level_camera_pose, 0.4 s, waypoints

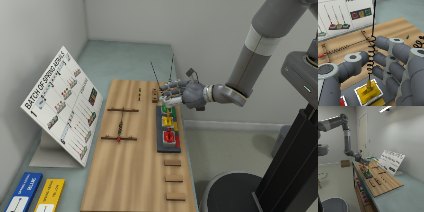R 68 543 777, -79 44 43, 48 1 88, 7, tips 0 -16 175, 30 15 178, 0 14 177, -30 14 178. Base. Camera 708, 5 60 80, 100 -8 0
R517636444421544543548501588007t500500500i500500500m500500500r500500500 B500500500

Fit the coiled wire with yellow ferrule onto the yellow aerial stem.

R522636442413516547548501588000t500525487i500485493m500486494r500485494 B501500500
